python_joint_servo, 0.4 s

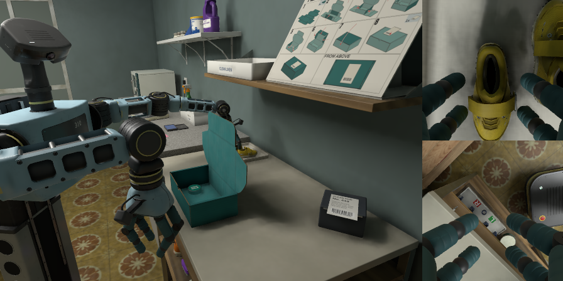R joints 115 60 -106 104 -77 92 53, 465 -272 1042, 0 0 -100, -99 17 0, 25, tips 19 -21 131, 19 21 131, -19 21 131, -19 -21 131. L joints 92 57 -108 41 -80 66 -75, 568 601 919, 21 13 -97, 52 -85 0, 51, tips 19 34 131, 19 -34 131, -19 -33 131, -19 33 131. Torso joints 695. Base. Camera 649 -687 1403, -14 94 -33, 99 14 -4
right.servo_j([2.004, 1.043, -1.854, 1.815, -1.341, 1.609, 0.917])
right.gripper.move(0.025)
right.move_thumb(0.019, -0.021, 0.131)
right.move_index(0.019, 0.021, 0.131)
right.move_middle(-0.019, 0.021, 0.131)
right.move_ring(-0.019, -0.021, 0.131)
left.servo_j([1.605, 1.000, -1.891, 0.708, -1.398, 1.147, -1.315])
left.gripper.move(0.051)
left.move_thumb(0.019, 0.034, 0.131)
left.move_index(0.019, -0.034, 0.131)
left.move_middle(-0.019, -0.033, 0.131)
left.move_ring(-0.019, 0.033, 0.131)
torso.move(0.695)
base.move(0.000, 0.000, 0.000)

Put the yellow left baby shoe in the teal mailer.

right.servo_j([2.004, 1.042, -1.854, 1.813, -1.340, 1.609, 0.916])
right.gripper.move(0.026)
left.servo_j([1.588, 0.993, -1.889, 0.698, -1.393, 1.131, -1.319])
left.gripper.move(0.042)
left.move_thumb(0.019, 0.029, 0.131)
left.move_index(0.019, -0.029, 0.131)
left.move_middle(-0.019, -0.028, 0.131)
left.move_ring(-0.019, 0.028, 0.131)
